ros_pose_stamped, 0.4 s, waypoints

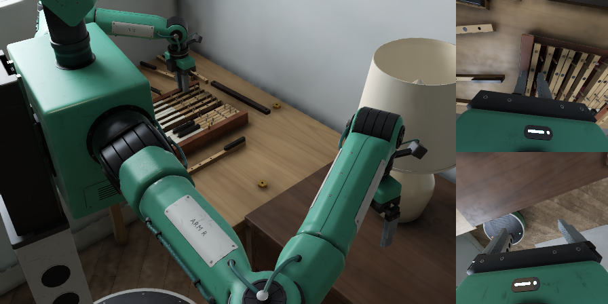R 416 -479 1058, 0 0 -100, 0 -100 0, 110. L 480 498 842, 0 0 -100, 17 -99 0, 22. Base. Camera -146 -1037 1824, 36 71 -61, 87 -49 -5
right_pose: {position: {x: 0.4161, y: -0.4786, z: 1.0582}, orientation: {x: -1.000, y: 0.000, z: 0.001, w: 0.000}}
right_gripper: {position: 0.1100}
left_pose: {position: {x: 0.4797, y: 0.4979, z: 0.8422}, orientation: {x: -0.996, y: -0.085, z: 0.002, w: 0.000}}
left_gripper: {position: 0.0223}
base: {forward: 0.0000, left: 0.0000, turn_left: 0.000}

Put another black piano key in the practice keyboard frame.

right_pose: {position: {x: 0.4158, y: -0.4788, z: 1.0583}, orientation: {x: -1.000, y: 0.000, z: 0.002, w: 0.001}}
left_pose: {position: {x: 0.4837, y: 0.5200, z: 0.8662}, orientation: {x: -0.979, y: -0.204, z: 0.003, w: 0.000}}
